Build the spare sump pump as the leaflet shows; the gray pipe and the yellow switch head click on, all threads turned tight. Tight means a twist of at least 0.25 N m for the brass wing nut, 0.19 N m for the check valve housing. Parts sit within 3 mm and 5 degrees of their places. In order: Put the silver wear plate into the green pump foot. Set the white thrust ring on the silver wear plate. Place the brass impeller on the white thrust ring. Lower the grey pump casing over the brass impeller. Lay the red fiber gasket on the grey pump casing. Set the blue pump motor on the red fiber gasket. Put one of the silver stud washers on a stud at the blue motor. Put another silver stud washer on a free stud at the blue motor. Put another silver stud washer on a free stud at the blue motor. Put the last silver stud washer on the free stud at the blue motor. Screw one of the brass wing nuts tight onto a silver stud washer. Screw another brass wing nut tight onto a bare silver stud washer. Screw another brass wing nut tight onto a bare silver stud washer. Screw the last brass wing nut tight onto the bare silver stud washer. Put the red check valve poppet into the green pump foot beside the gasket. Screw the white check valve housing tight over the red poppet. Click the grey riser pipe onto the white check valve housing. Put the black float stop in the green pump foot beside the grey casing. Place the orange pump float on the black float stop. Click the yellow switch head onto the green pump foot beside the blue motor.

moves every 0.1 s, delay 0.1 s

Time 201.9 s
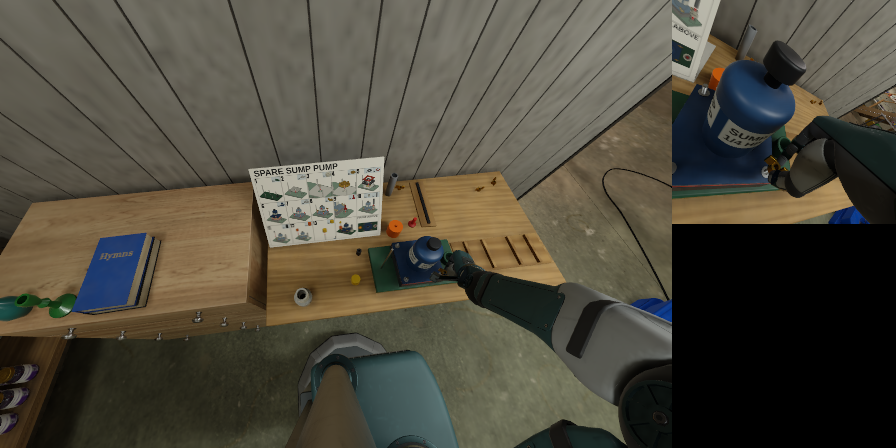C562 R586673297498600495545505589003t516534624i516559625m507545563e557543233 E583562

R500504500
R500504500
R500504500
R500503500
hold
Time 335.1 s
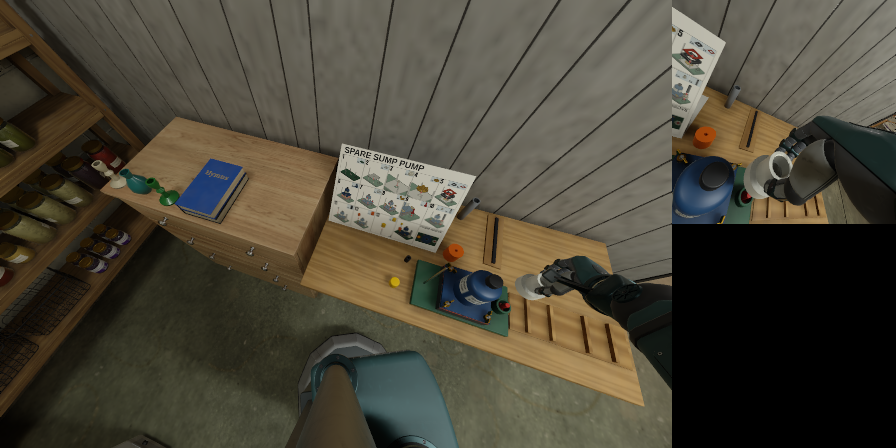C562 R621630278499600500574501568032t515522624i524569625m506568625e546531203 E583562

R527548489500505499500
R515553493
R507554496500501499500
R503549498
R501538499
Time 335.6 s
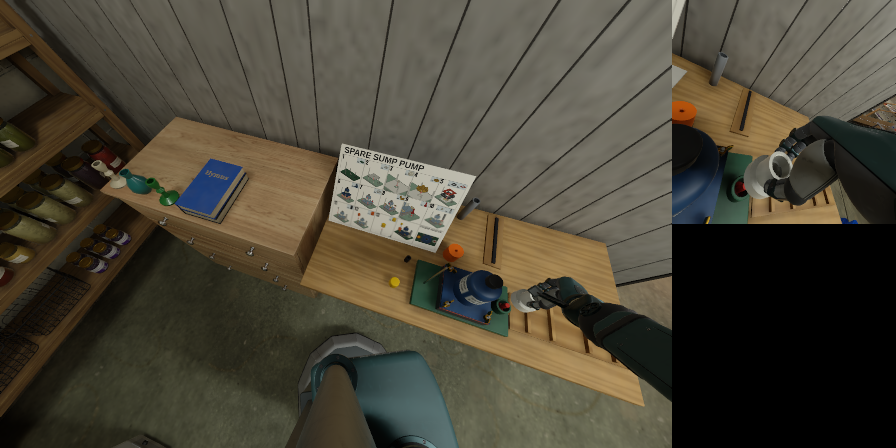C562 R630655274500600500578500563032t515522624i524569625m506568625e562537214 E583562

R500526499500500500500
R500512499
Rt502526492i498486496m500489496
R500500500
hold
R500500500
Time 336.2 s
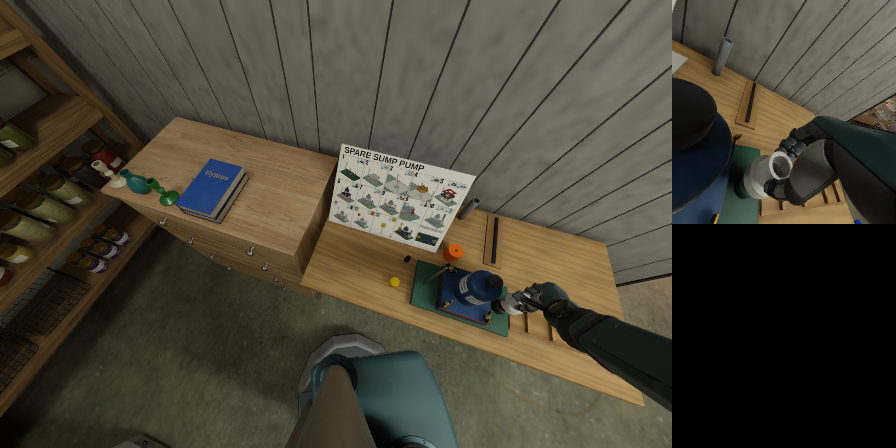C562 R630664274500600500578500563032t515522624i524569625m506569625e569541220 E583562

R500501499501501500500
R500501499501502501500
R500502499501503501500
R501502499501503501500
R500503499
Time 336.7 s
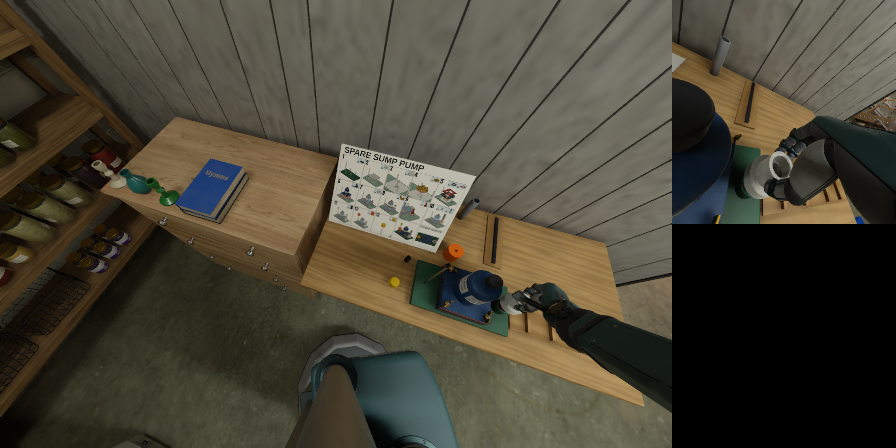C562 R630664274499600501579500561032t515522624i524569625m506569625e569541220 E583562

R500504499
R500504500500500500500
R500504500
R500503500
R500504500
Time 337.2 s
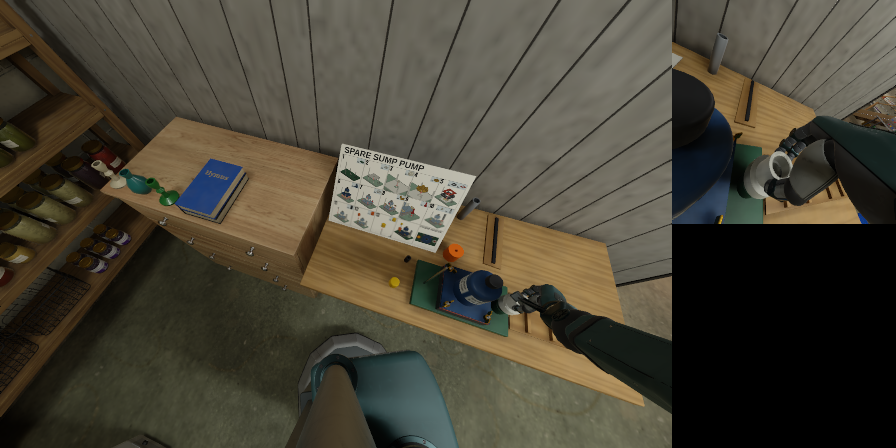C562 R630667274498600502580500560032t515522624i524569625m506569625e570542221 E583562

R500504500
R500505500
R500507499
R500510499
R500512500
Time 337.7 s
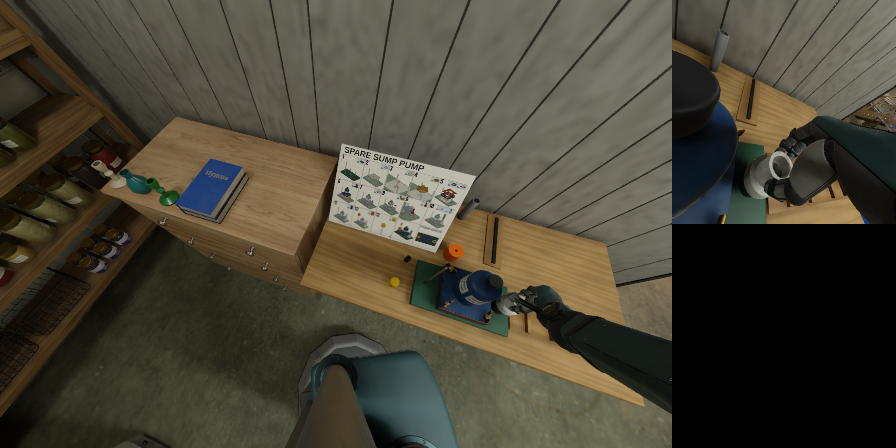C562 R630669274498600502580500560032t515522624i524569625m506569625e572544222 E583562

R500512500
R500507500
hold
hold
R500500500t502519495i498489497m501492498
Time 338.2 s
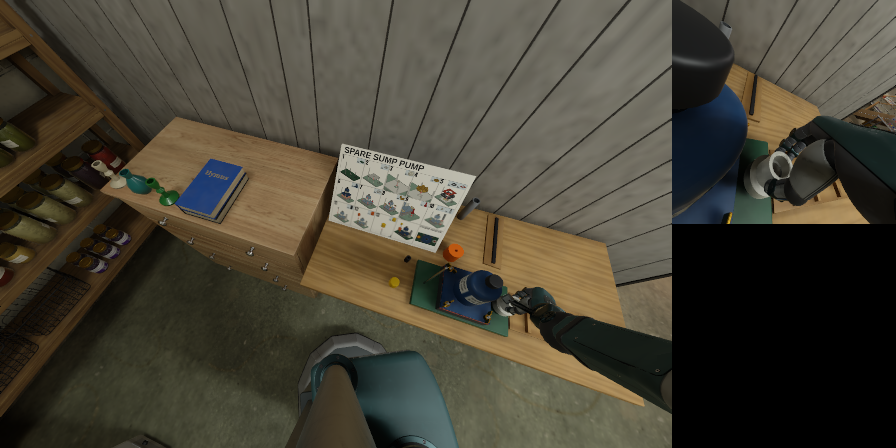C562 R631674274498600502580500560033t515522624i524569625m507569625e575546224 E583562

Rt500507499i499496499m500497499
Rt500499500i500501500m500501500
Rt500497500i500503500m499503500
Rt500496500i500505500m500505500
Rt500485500i500517500m500517500
Rt500483500i500518500m500519500
Rt501488500m500513500
hold
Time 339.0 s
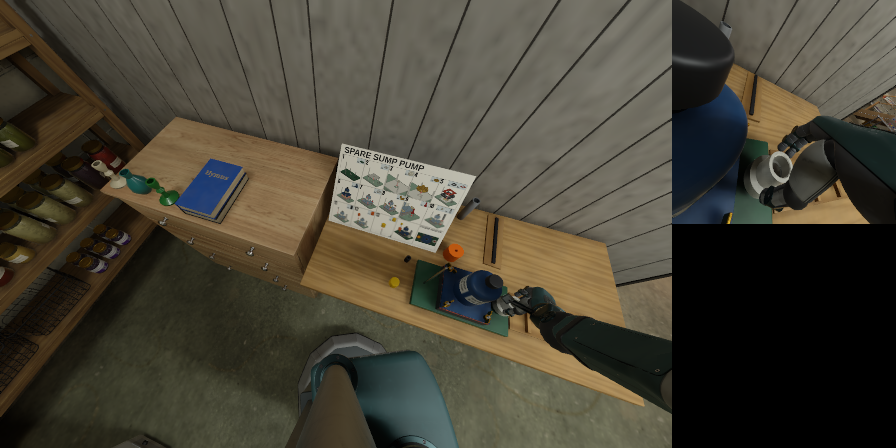C562 R630674274498600502580500560063t514508625i524586626m506585626e575546224 E583562

Ri500501500
hold
R500500500498498501500
R500501501496496501500t500501500
R500501502493493502500
R501502503490491504500
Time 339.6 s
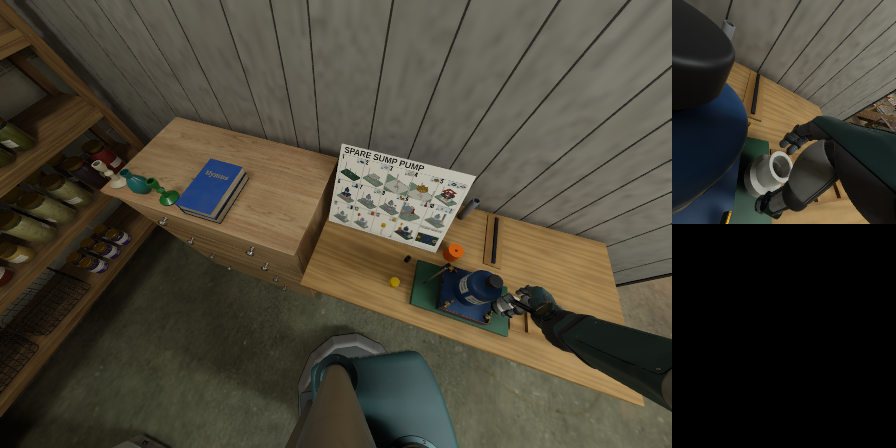C562 R630674274497600499579503562072t515503624i524590626m506590626e575546224 E583562

R501502503488489505500
R501502503487487505500
R500502503488486505500
R500502503488486505500
R500502503488486506500
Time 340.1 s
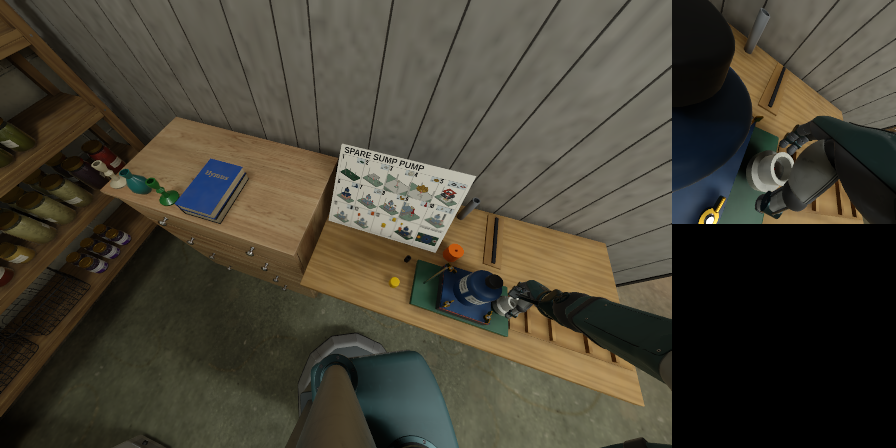C562 R631675274492597478564522574072t515503624i524590626m506590626e577549227 E583562

R500503503489486507500
R501503503489486507500
R500503503490485507500
R500503503490485507500
R500503503491485507500
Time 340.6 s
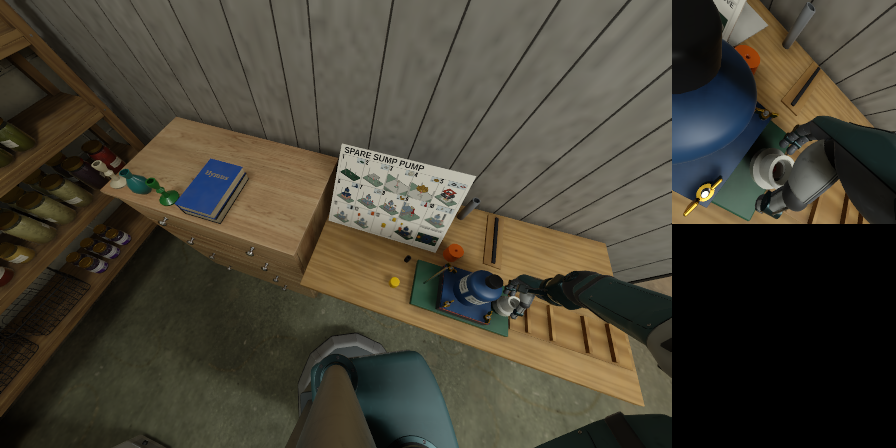C562 R631676275490589456540544581072t515503624i524590626m506590626e580554232 E583562

R500503502491486507500
R500502502492488507500
R500502501494490506500
R500501501496493504500
hold
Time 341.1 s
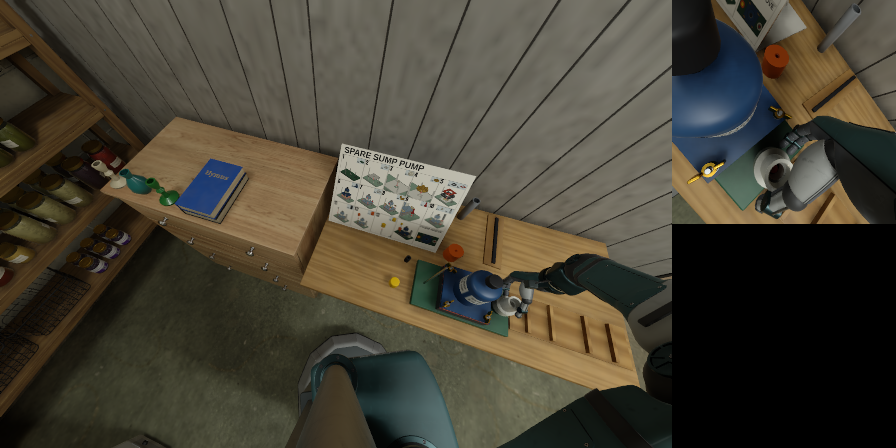C562 R631677276491581442514559580072t515503624i524590626m506590626e584561237 E583562

hold
hold
Rt500505500i500496500m500495500
hold
Rt500505500i500496500m500495500
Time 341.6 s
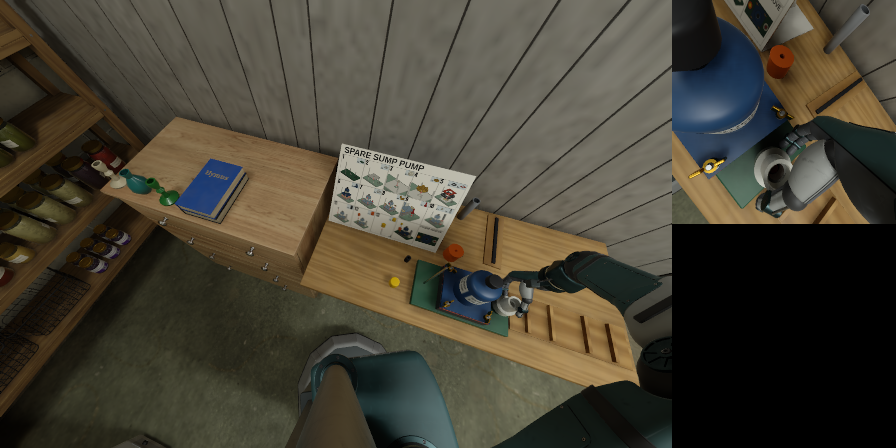C562 R631677276492580440511560579067t515506624i524588626m506587626e585562238 E583562

Rt500504500i500496500m500495500
Rt499500500i500496500m500495500
Ri500496500m500500499
Rt500510500m500495499
Rt501521498i499493499m500491498
Rt502529496i499488499m500487498
Rt502527496m500486497
Rt502527496i499487499m500484497
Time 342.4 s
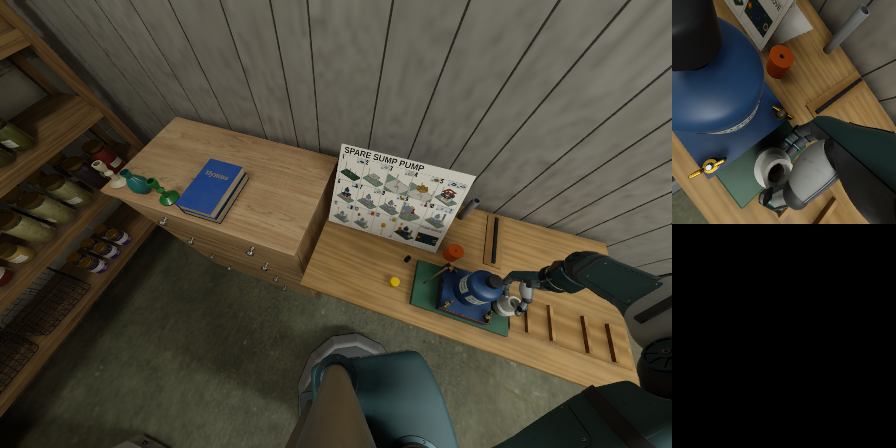C562 R631677276492580441511560579058t515510624i524584625m506584625e585562238 E583562

hold
hold
R502501500499511501500
R503501499499523501500
R505501498500537501500
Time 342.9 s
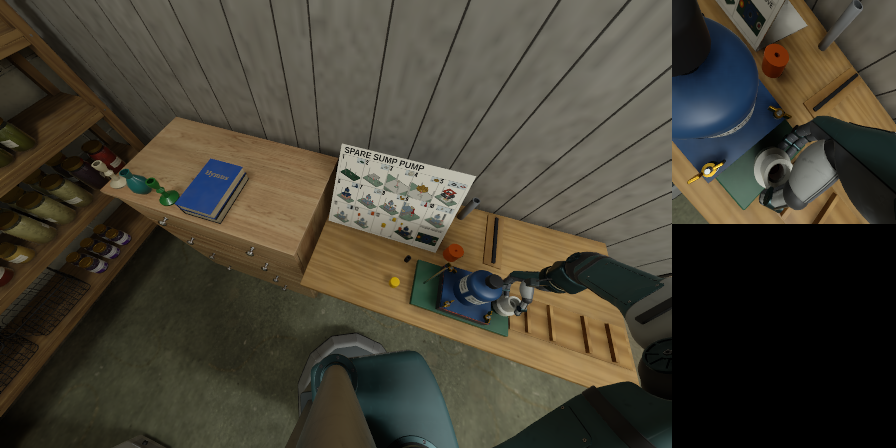C562 R631677276486580442519560578058t515510624i524583625m506584625e585562237 E583562

R506501496500548501500t503528495
R506501495500553501500
R505501494499554501500
R504500493499554501500
R503500493499554501500
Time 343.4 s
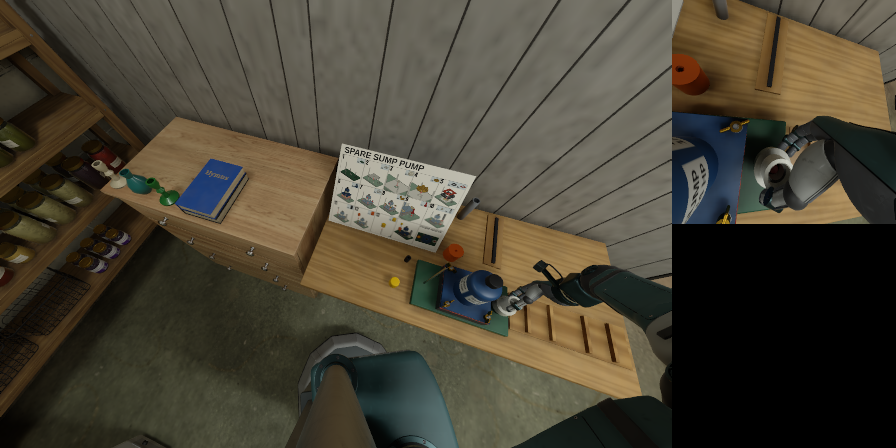C562 R632677275447581473571559537058t515510624i524583625m506584625e587561234 E583562

R502501493499553501500
R500501493500552501500
R499500493499552501500t505528495
R498500494499551502500
R497501495499550501500
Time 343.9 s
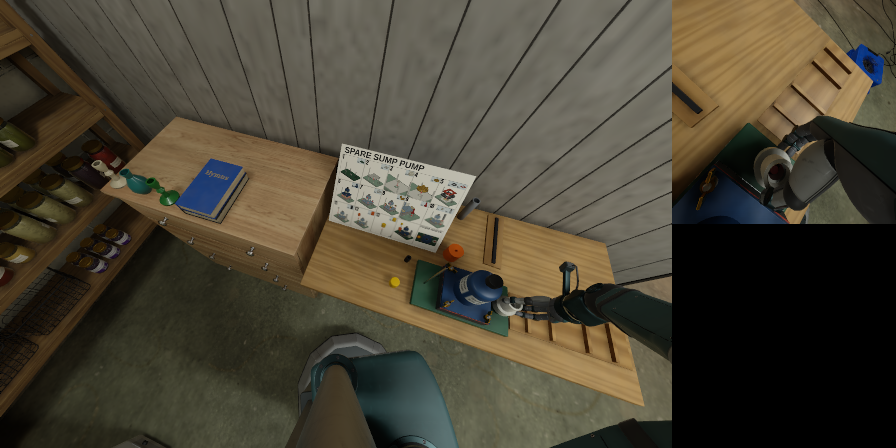C562 R632677273447580527572560465058t515510624i524582625m506584625e586557229 E583562

R496501495500549501500
R495500496500549501500
R495500498500548501500
R495500499500547501500
R495500500500545500500
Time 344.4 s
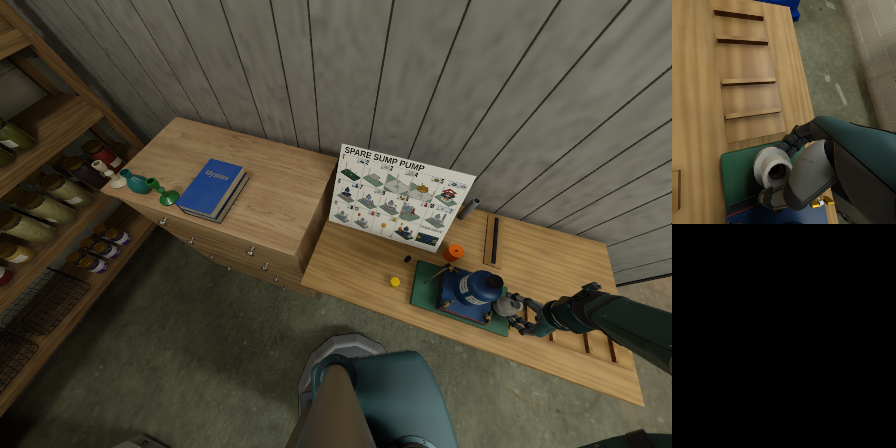C562 R631677272486580558520560423058t515510624i524582625m506584625e582552227 E583562

R496500500500538500500
R498500501500528500500
R499500500500515500500
hold
hold
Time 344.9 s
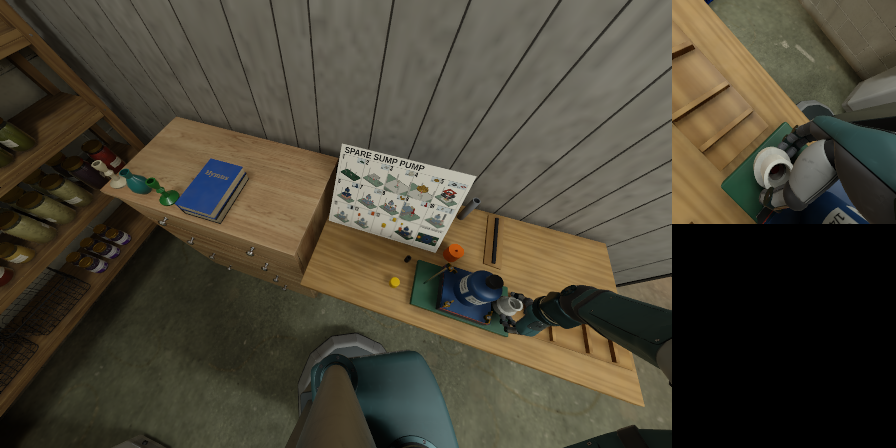C562 R630677272514581558479559422058t514510624i524582625m506584625e580551228 E583562

Rt504521497i499491499m500488498
Rt501507500i500497500m500496500
Rt500499500i500501500m500501500
Rt500497500i500503500m500504500
R501500500t501496500i500505500m500506500
Rt501493500i500508500m500507500
Rt501495500i500505500m501503500
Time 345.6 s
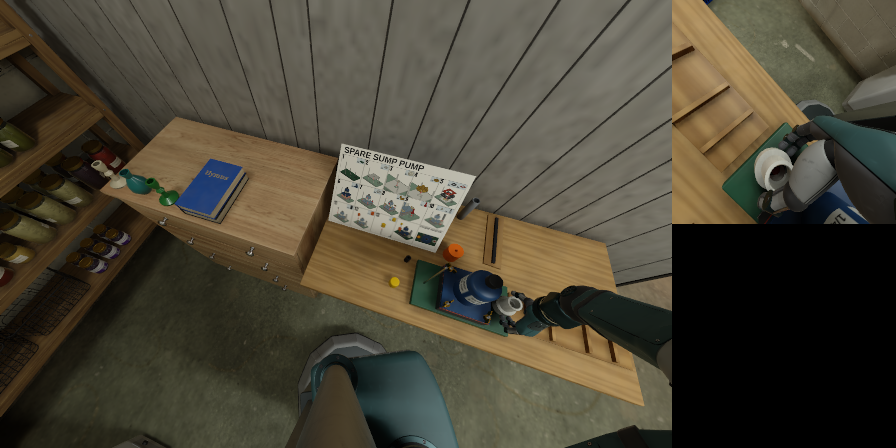C562 R630678272515580558480560422067t514505624i524587625m506588625e579551229 E583562

Rt501498500i500502500
R500500501500498500500t501501500
R501500500500491500500
R503500500500481500500t500501500
R505500499500469500500
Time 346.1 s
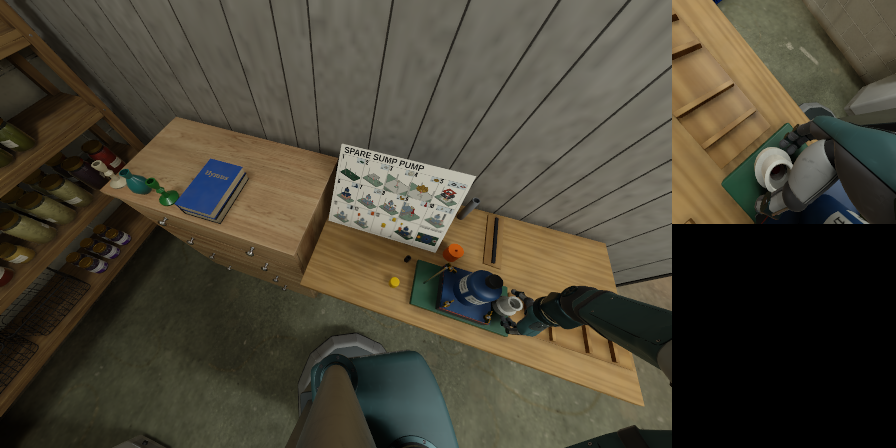C562 R630678272510580559486560421073t515503624i524591625m507590625e580551228 E583562

R506500500501459500500
R507500501501454500500
R506500502500453500500
R506500503500452500500
R506500504500451500500
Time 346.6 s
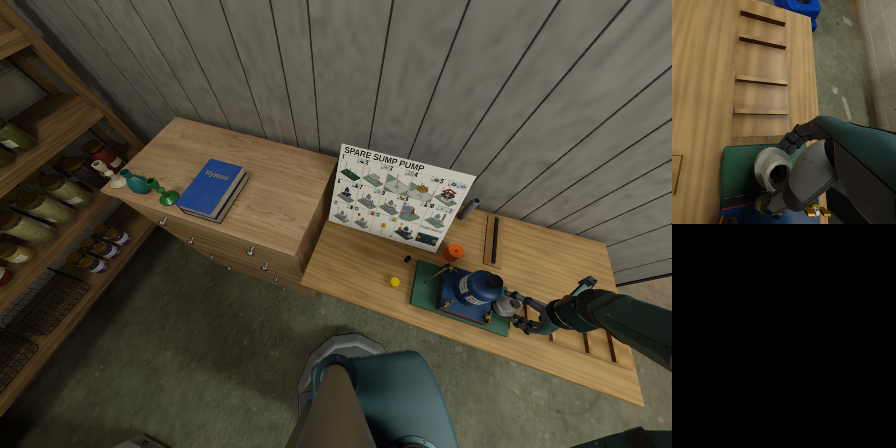C562 R631678272467580550544560433073t515503624i524591625m507590625e583554228 E583562

R504500505500451500500
R503500507501450500500
R502500507500449500500
R501500507500448500500
R500500507500448500500
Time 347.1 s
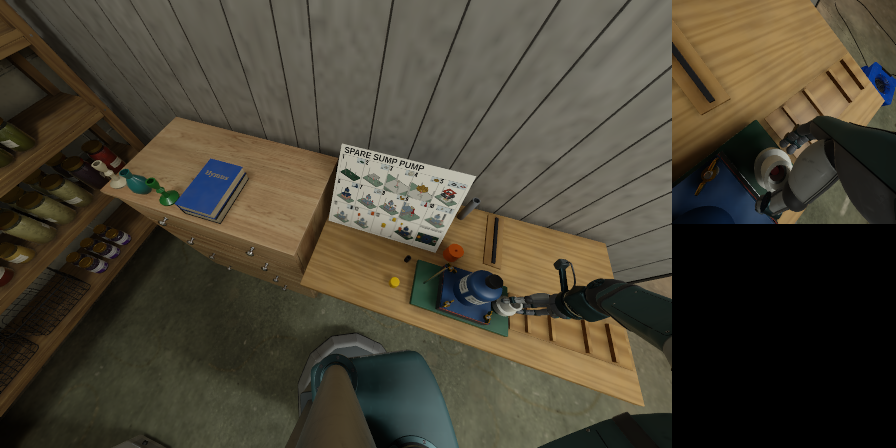C562 R632678274440580506579561492073t515503624i524591625m507590625e587558230 E583562

R498500507501447499500
R496500507500447500500
R495500506500446500500
R495500505500446500500
R494500504500447500500
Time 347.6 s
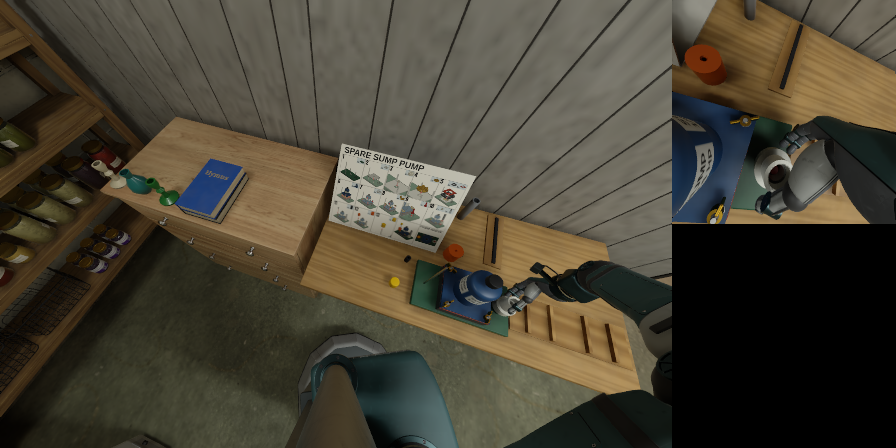C562 R632678275460580455553560560073t515503624i524591625m507590625e587562235 E583562

R494499502500456500500
R496500501500469500500t500505500i500495500m500495500
R498500500500483500500
Rt500505500i500495500m500495500
Rt500505500i500495500m500495500
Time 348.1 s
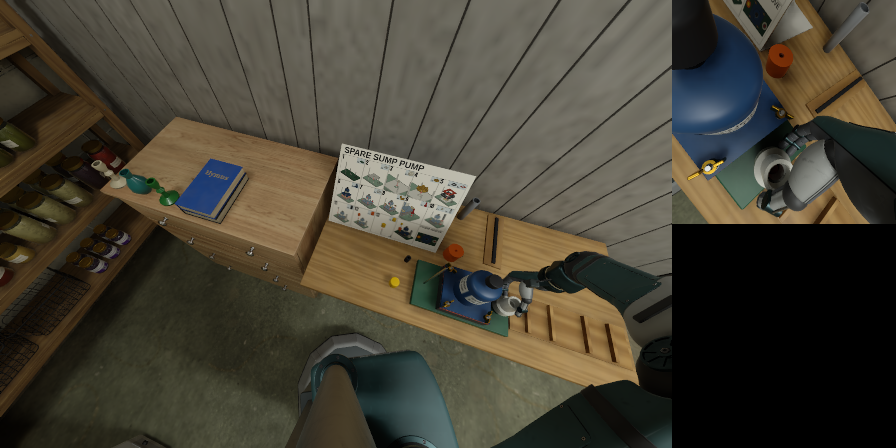C562 R631678276492580440511560579064t515507624i524586625m507586625e585562238 E583562

Rt500505500i500495500m500495500
Rt500501500i500499500m500499500
Rt500511500i499496500m500495499
Rt501521498i499491499m500490498
Rt502528496i499487499m499486497
Rt502526496
Rt502527496i499486499m500484497
hold
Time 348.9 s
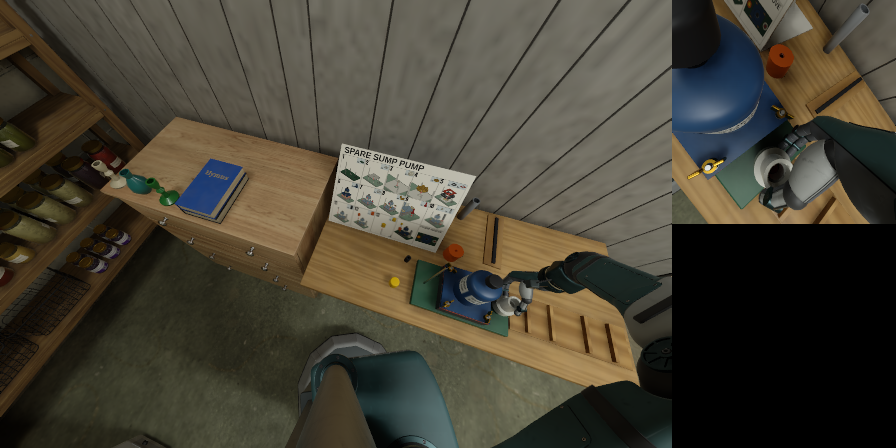C562 R631678276492580441511560579058t515511624i524584625m506584625e585562238 E583562

hold
R501500500499510501500
R503500499499523501500
R505500498499537501500
R506500496500548501500
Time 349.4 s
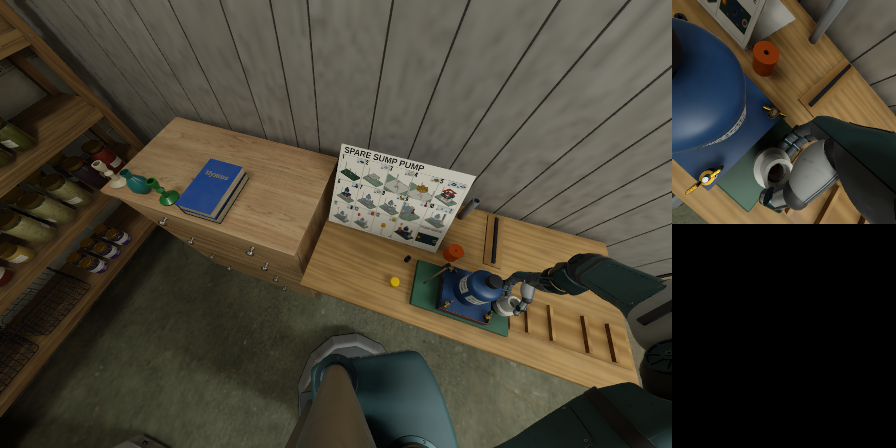C562 R631678276480580444528560575058t515510624i524583625m507584625e585562237 E583562

R506500495500553501500
R505500494500554501500
R504500494499554501500
R503500493499554501500
R501500493499553501500
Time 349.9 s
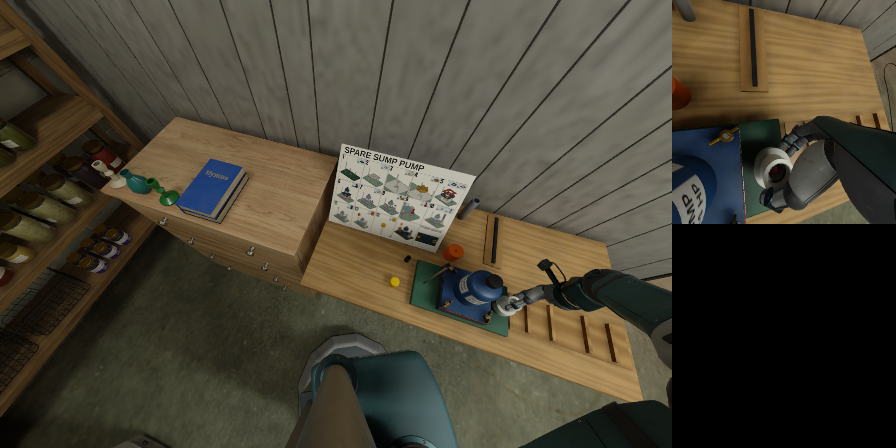C562 R632678274443580484577559522058t514510624i524583625m507584625e588561233 E583562

R500500493500552501500t505528496
R499501493500551501500
R498500494499551501500
R497500495499550502500
R496501496499550501500
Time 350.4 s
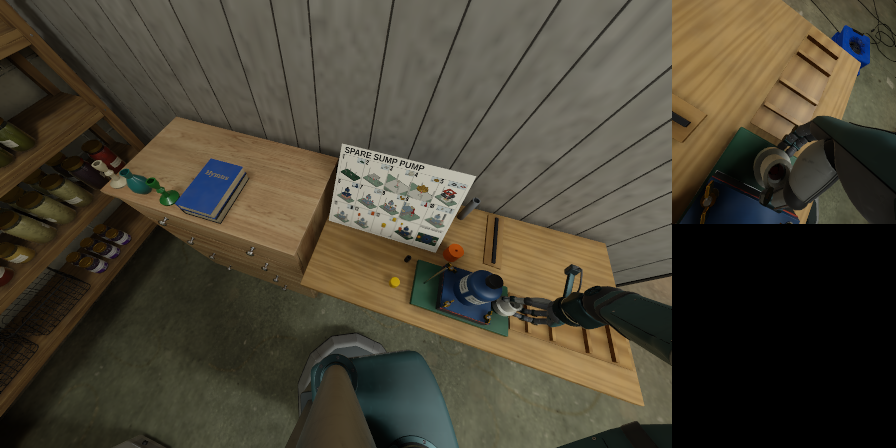C562 R632678273452580536565560453058t514510624i524582625m506584625e586556229 E583562

R495500497500549501500
R495500498500548501500
R494500499500547501500
R495500500500545500500
R496500500500537500500
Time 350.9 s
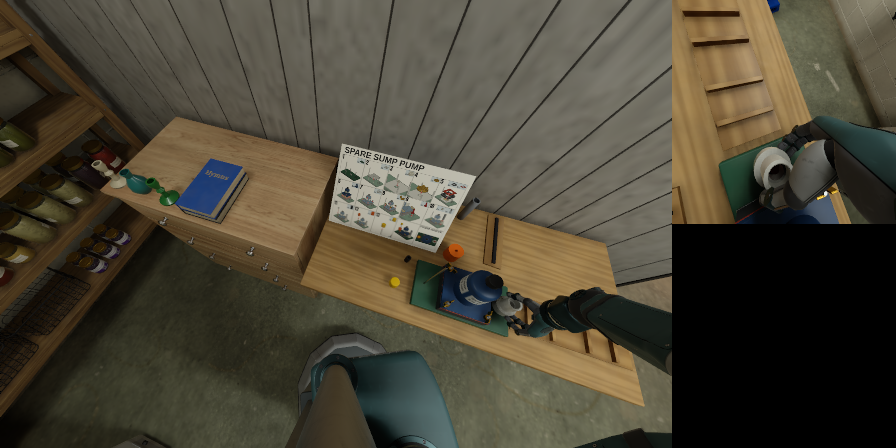C562 R630678272495580560506560420058t514510625i524582625m506584625e582552228 E583562

R497500501500527500500t506528495i498488499m499485497
R499500500501515499500
R501500500501506499500
hold
hold
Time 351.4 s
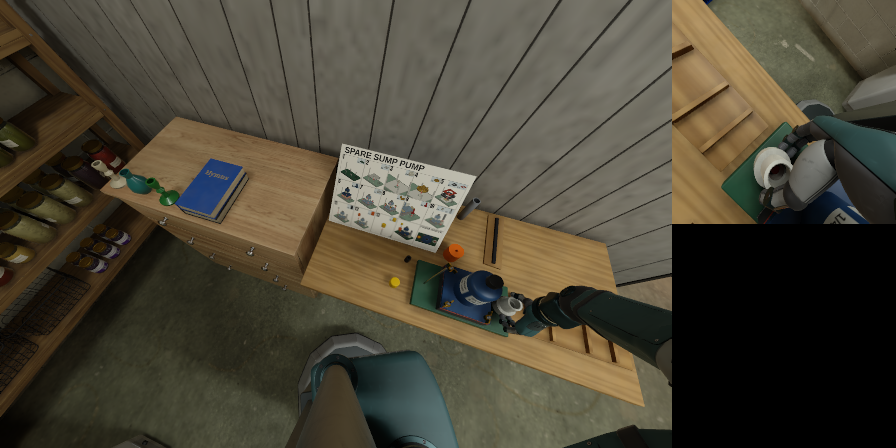C562 R630678272515580558479560422058t515510624i523583625m505584625e580551228 E583562

Rt504521497i499490499m501489498
Rt501507500i500497500m500496500
Rt500499500i500501500m500501500
Rt500497500i500503500m500504500
R501500500t501496500i500505500m500506500
Rt502494500i500507500m501507500
Ri500504500m501503500
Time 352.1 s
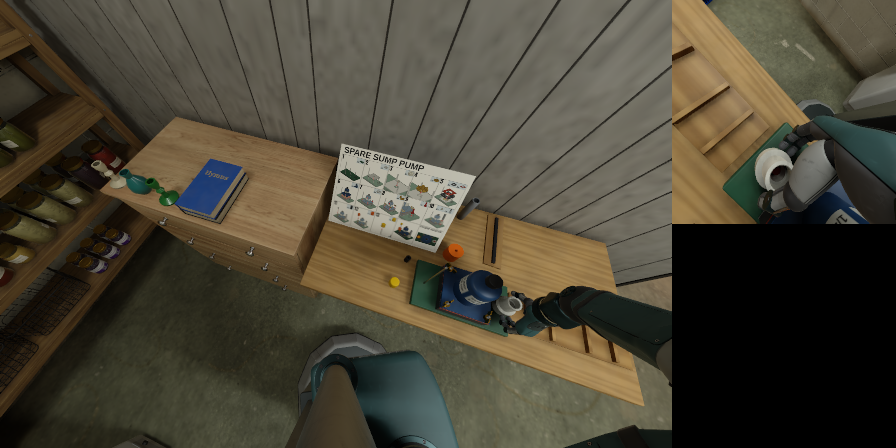C562 R630678272515580558479560423067t514506624i523587625m505588625e580551229 E583562

R499500501500499500500t501498500
R499500501500498500500
R501500500500491500500t500501500
R503500499500481500500
R505500499500469500500
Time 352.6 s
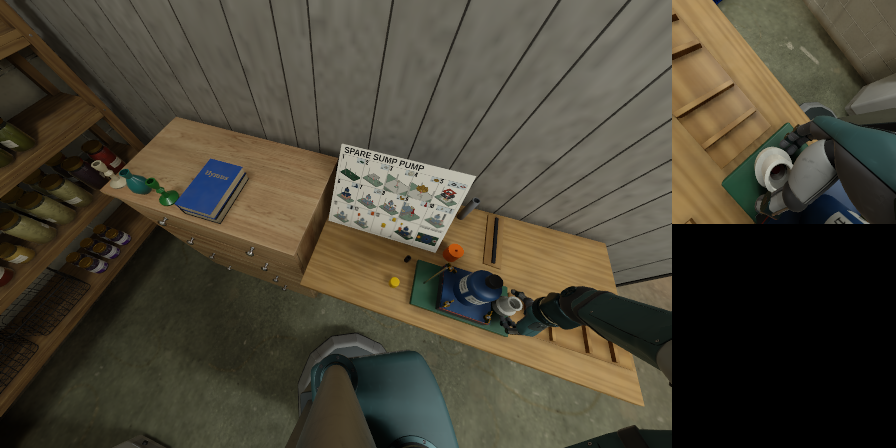C562 R630678272510580559486560421072t515503624i523590625m506590625e580551229 E583562

R506500500500459500500
R507500502500454500500
R507500502500453500500
R507500503500452500500
R506500504500451500500
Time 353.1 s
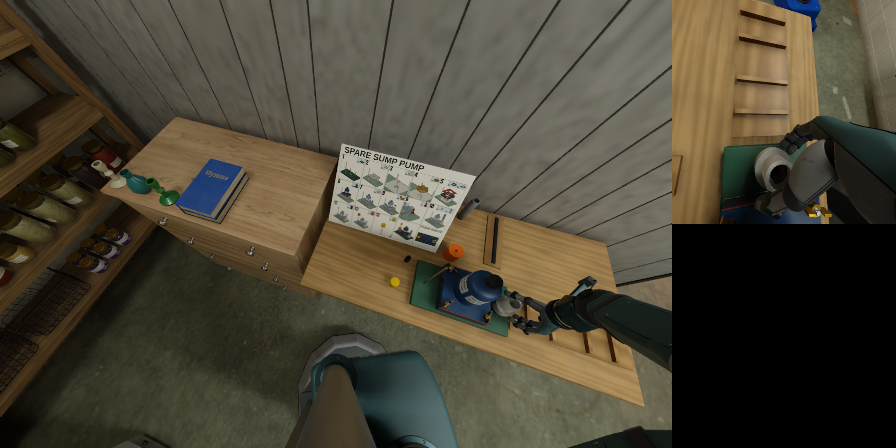C562 R631678272467580550543560433072t515503624i523590625m506590625e583554228 E583562

R504500505500451500500
R503500506500450500500
R502500507500449500500
R501500508501448500500
R499500508500447500500
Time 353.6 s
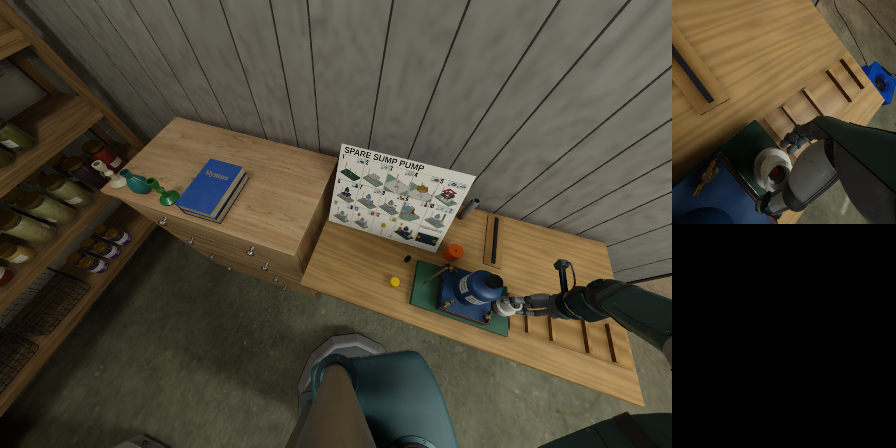C562 R632678274440580506579560492072t515503624i523590625m506590625e587559230 E583562

R498500507500447500500
R496500506500447500500
R495499506501446500500
R495499505501446500500
R494500504500448500500
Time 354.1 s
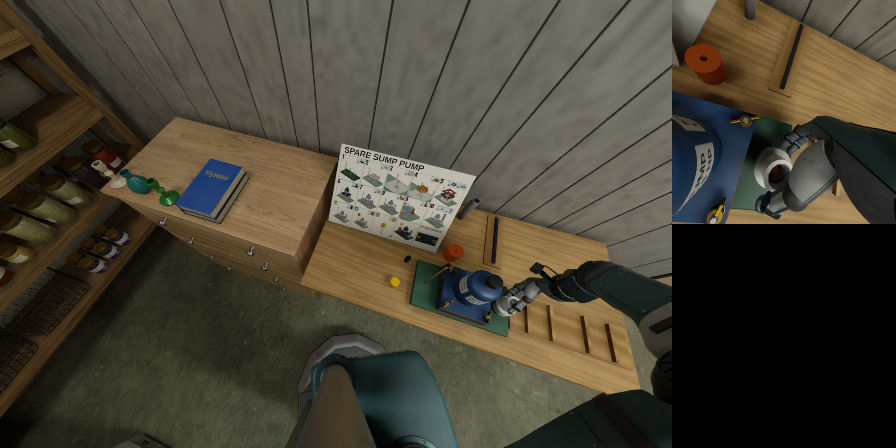C562 R632678275460580455553560560072t515503624i523590625m506590625e587562235 E583562

R494501502500457500500
R495500501500468500500t500506500i500496500m500495500
R498500500500482500500
Rt500505500i501495500m500495500
Rt500505500i501495500m500495500
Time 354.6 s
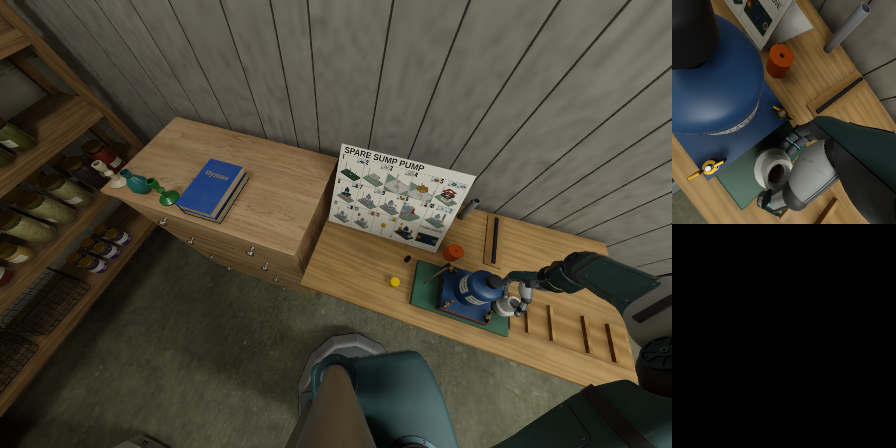C562 R631678276492580440511560579064t515507624i523587625m506586625e585562238 E583562

Rt499500500i500495500m500495500
Rt500504500i500498500m500498499
Rt500515499i499494500m500494499
Rt501525497i499490499m500489498
Rt501528496i499488499m500487497
R500500500t501528496i499486499m500484497
hold
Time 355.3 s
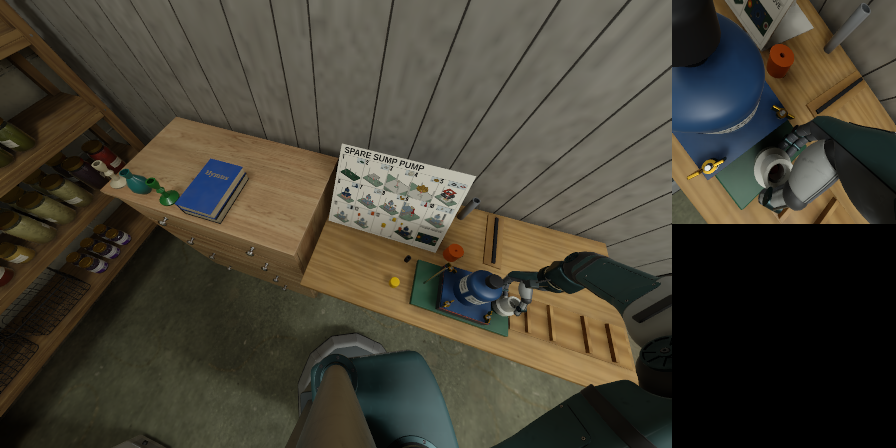C562 R631678276492580441511560579059t516510624i524583625m506585625e585562238 E583562

hold
R502500500499511501500
R503500499499523501500
R505500498500537501500
R506500496500548501500
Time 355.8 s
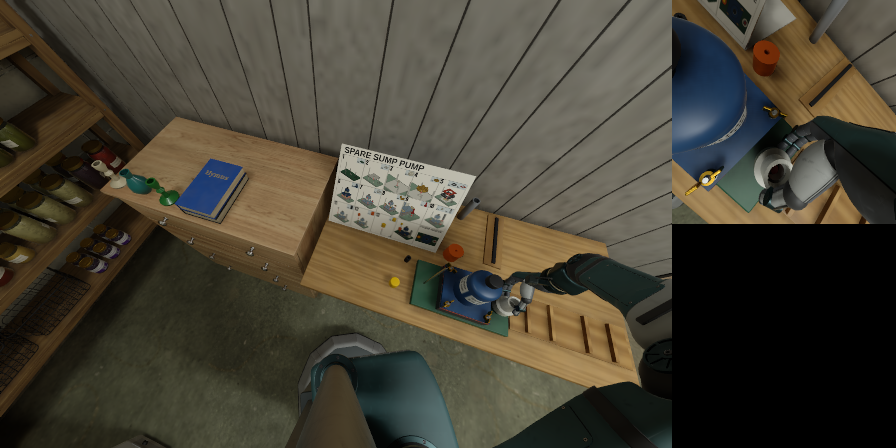C562 R631678276480580444528560575058t515510624i524583625m506585625e586562237 E583562

R506500495500553501500
R506500494500554501500
R504500493499554501500t503528496
R503500493499553501500
R502500493500552501500
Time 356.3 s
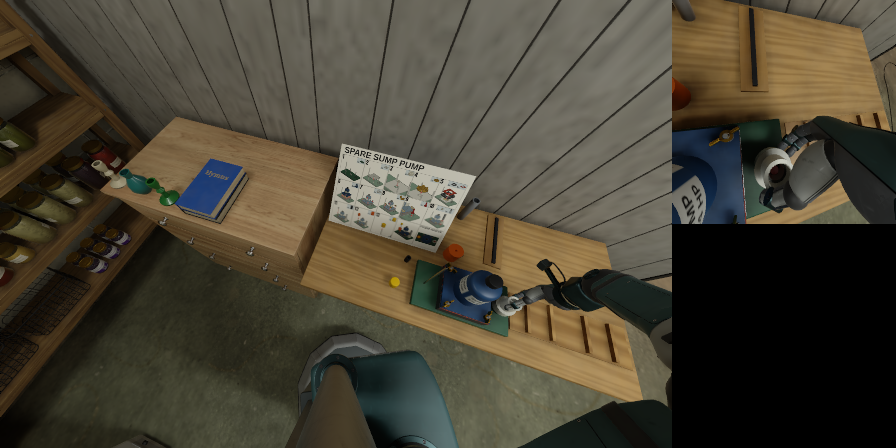C562 R632678274443580484577560522058t515510624i525583626m506584625e588561233 E583562

R500500492500552501500
R499500493499552501500
R498500493499551502500t504528496
R497500494500550501500
R495500495500550501500
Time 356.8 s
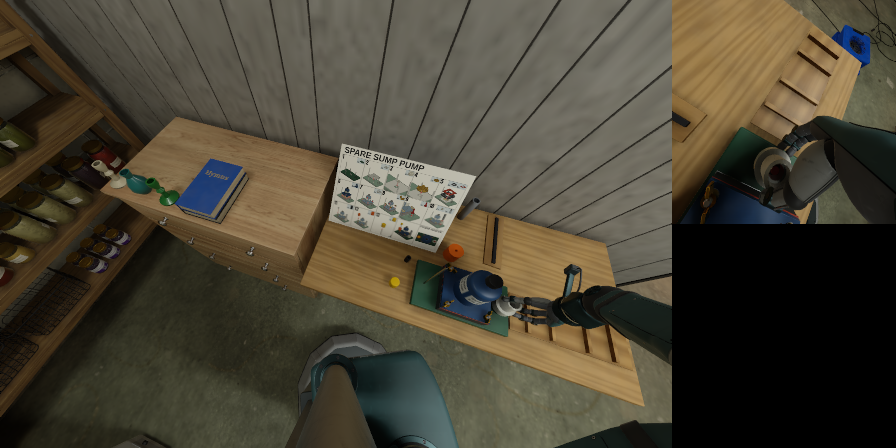C562 R632678273452580536565560453058t515510625i524582626m506584625e586556229 E583562

R495500496500549501500
R495501497500548501500
R494500499500547501500
R494500500500545501500t505529495i498488499
R495500500500537500500
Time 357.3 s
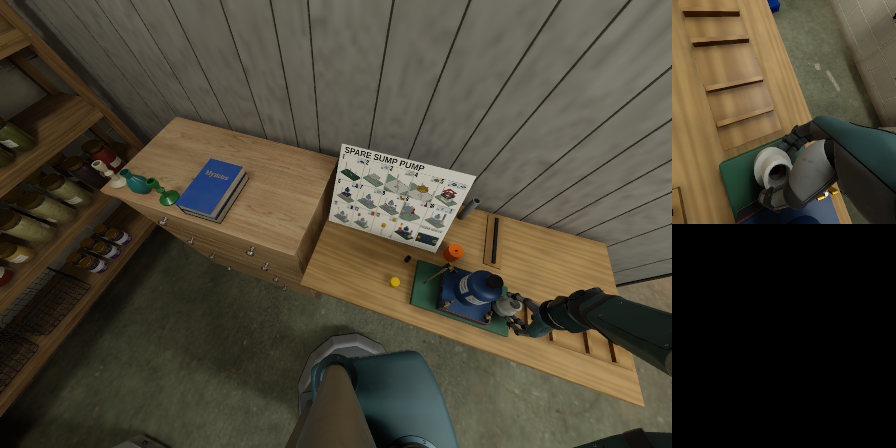C562 R630678272495580560506560420058t515510625i524582626m506584625e582552228 E583562

R497500501500527500500
R499500500500515500500
hold
hold
hold
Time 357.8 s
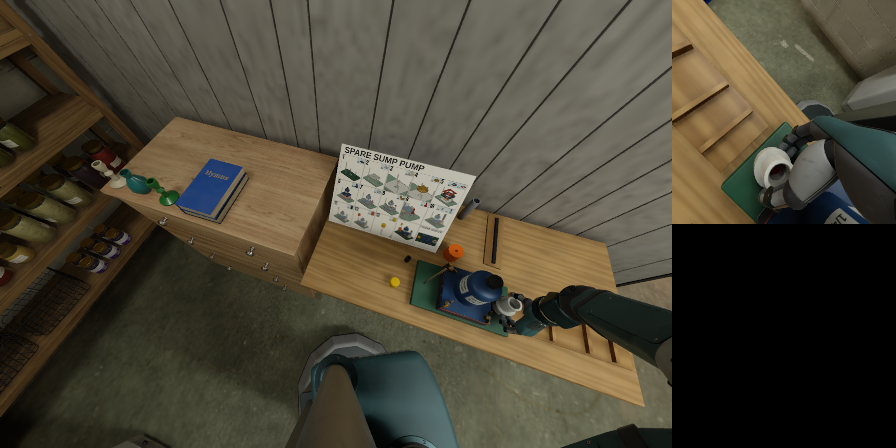C562 R630678272514581557479559422058t515510625i524583626m506584625e580552229 E583562

Rt502514499i499494500m500492499
Rt499500500i500500501m500500501
Rt500498500i500502500m500502500
Rt501497500i500504500m500505500
Rt501494500i500507499m500508499
Rm501505500
Rt500497500i500503500m501502500
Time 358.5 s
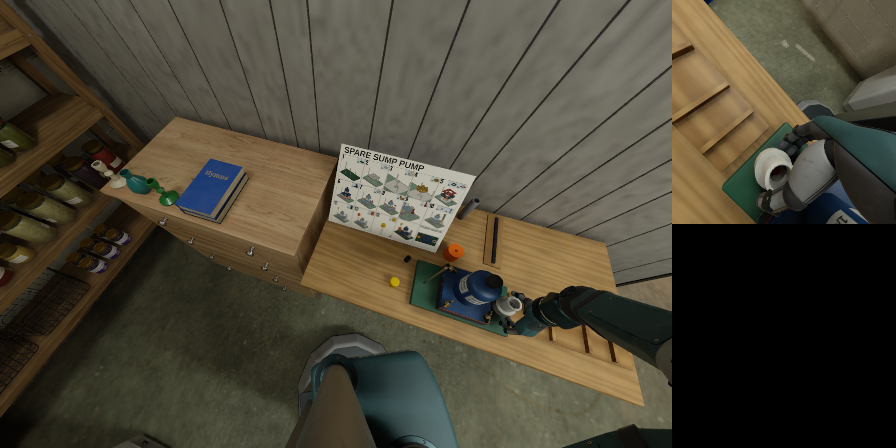C562 R630678272515580558480560422070t515504625i524589626m506590625e580552229 E583562

R499500501
R500500501500495500500m500499500
R502500500500487500500t500501500
R504500499500475500500
R506500500500463500500
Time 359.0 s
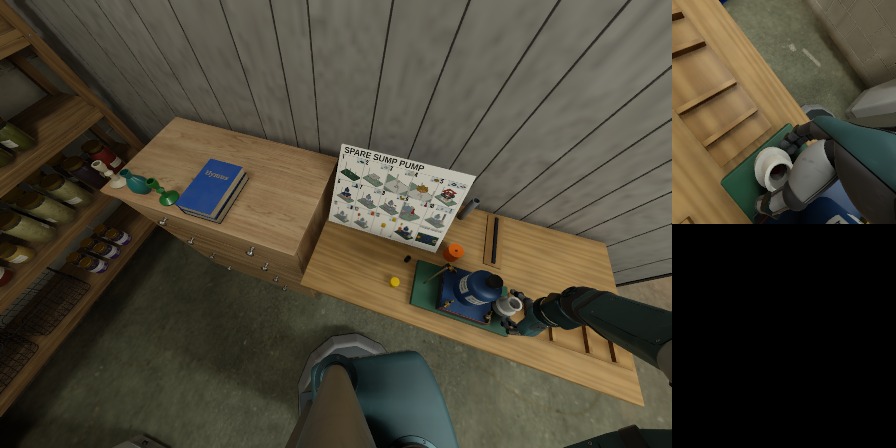C562 R630678272507580559489560421073t515503625i524591626m506591625e580552229 E583562

R507500501500456500500
R507500501500453500500
R506500502500452500500
R506500504501452499500
R505500505501451500500
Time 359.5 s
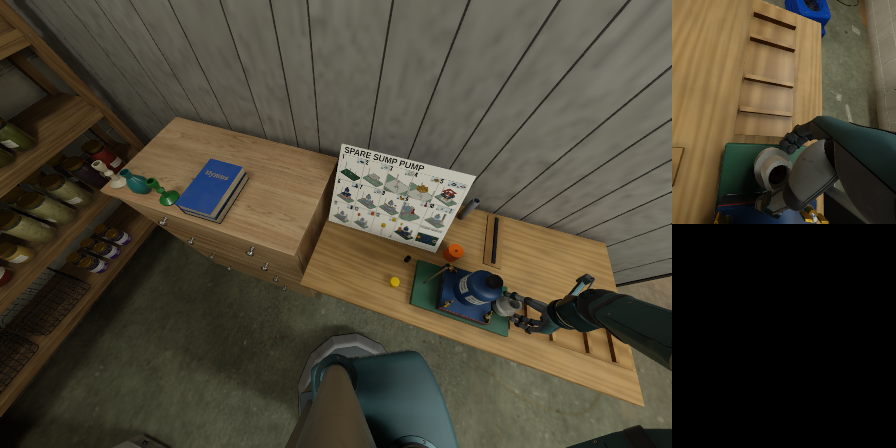C562 R632678272463580547549560437072t515503625i524591626m506590625e584554228 E583562

R504500506500450500500
R503500507500450500500
R501500507500449500500
R500500507500448500500
R499500507500447500500
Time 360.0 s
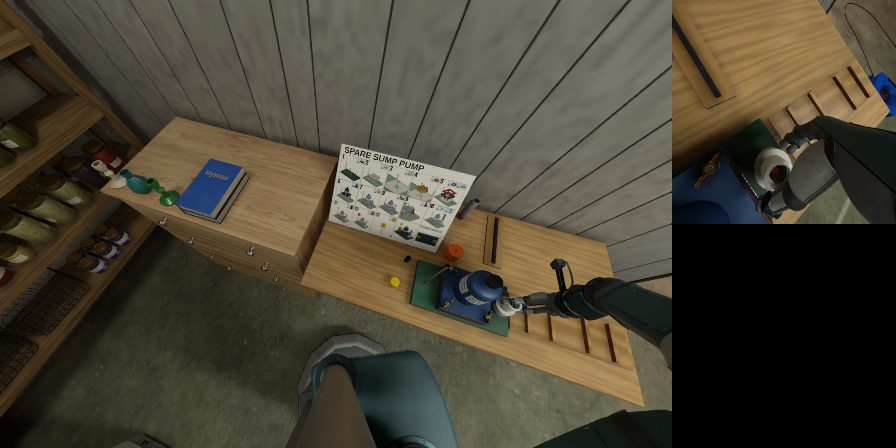C562 R632678274440580500580560499072t515503625i524591626m506590625e588559231 E583562

R498500507500447500500
R496499507500446500500
R495499506500446500500
R494500504500446500500
R494501503500452500500
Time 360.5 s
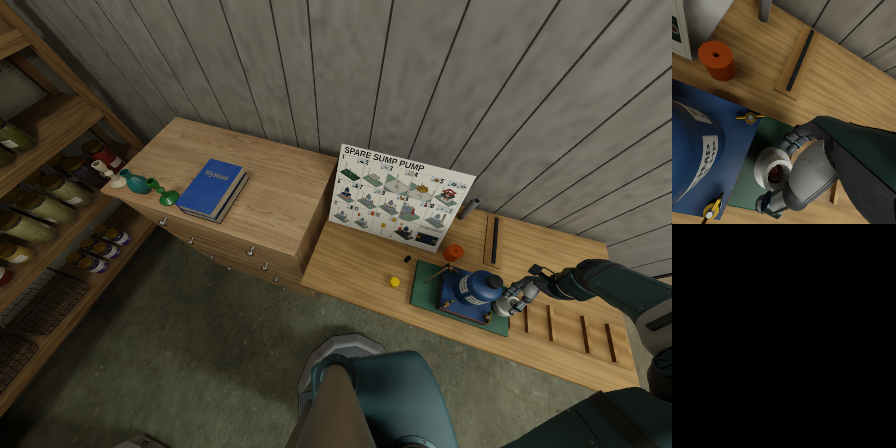C562 R631678275465580451546561565072t515503625i524591626m506590625e587563236 E583562

R495500502500462500500
R496499501500475500500t500504500i500497500m500495500
hold
R500500499500497500500t500504500i500497500m500495500
Rt500504500i500497500m500495500
